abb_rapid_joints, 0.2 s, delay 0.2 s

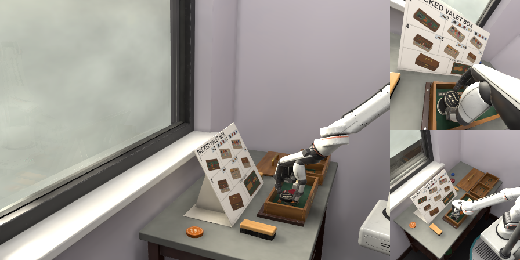R joints -48 -10 135 -63 51 88, 435 255 80, 6 11 -99, 95 -32 2, 34, tips 21 27 177, 22 103 178, 9 63 95, -14 59 84, -30 57 76. Torso joints 367. Base. Camera -90 1534 703, 58 -77 -27, -80 -60 1
MoveAbsJ [-47.7,-10.3,134.6,-62.9,51.4,88.2], vmax, fine, tool0;
g_MoveTo 34.5;
Set_thumb [20.7,27.1,176.6];
Set_index [21.6,102.9,177.7];
Set_middle [9.0,63.0,94.6];
Set_ring [-13.9,59.3,84.4];
Set_little [-30.3,57.4,76.4];
Set_torso [367.3];
Set_base [0.0,0.0,0.0];

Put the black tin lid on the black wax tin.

MoveAbsJ [-48.5,-9.0,135.5,-62.7,48.9,90.3], vmax, fine, tool0;
g_MoveTo 19.3;
Set_thumb [21.1,32.7,176.4];
Set_index [22.1,98.3,176.9];
Set_middle [9.0,63.0,94.7];
Set_ring [-14.1,59.5,84.5];
Set_little [-30.0,58.0,75.7];
